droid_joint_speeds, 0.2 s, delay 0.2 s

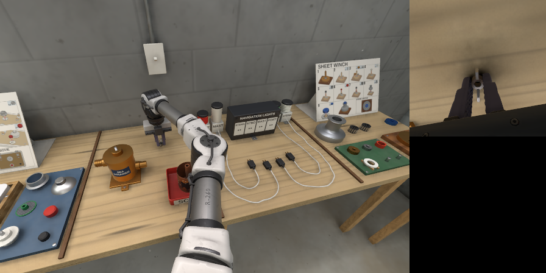R joints 28 87 -86 52 -95 91 24, 918 -26 16, 0 0 -100, 0 -100 0, 17. Torso joints 629. Base. Head -18 39. Camera 252 -26 571, 74 -23 -63, -30 -95 0

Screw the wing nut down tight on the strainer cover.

[-0.04, 0.30, 0.12, -0.09, 0.15, 0.27, -0.23, 1.00, 0.000, 0.000, 0.000, 0.00, 0.00, 0.00]
